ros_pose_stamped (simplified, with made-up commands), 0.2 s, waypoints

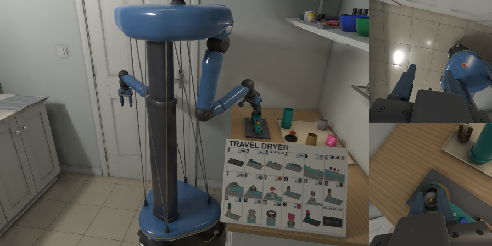R 425 -312 932, 60 -8 -80, -24 -97 -9, 25. L 80 564 849, 0 0 -100, 50 -87 0, 56. Base. Camera -1067 -945 1547, 70 58 -42, 64 -77 0
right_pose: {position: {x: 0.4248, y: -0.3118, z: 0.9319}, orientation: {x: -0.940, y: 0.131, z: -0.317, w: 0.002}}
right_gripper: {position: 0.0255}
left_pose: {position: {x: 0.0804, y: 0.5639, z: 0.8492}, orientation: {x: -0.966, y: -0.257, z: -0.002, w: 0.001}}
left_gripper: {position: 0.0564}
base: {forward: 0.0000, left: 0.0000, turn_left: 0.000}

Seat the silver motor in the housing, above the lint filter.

right_pose: {position: {x: 0.4232, y: -0.3115, z: 0.9317}, orientation: {x: -0.940, y: 0.131, z: -0.317, w: 0.002}}
right_gripper: {position: 0.0000}
left_pose: {position: {x: 0.0803, y: 0.5639, z: 0.8492}, orientation: {x: -0.966, y: -0.257, z: -0.002, w: 0.001}}
base: {forward: -0.0001, left: -0.0001, turn_left: 0.000}
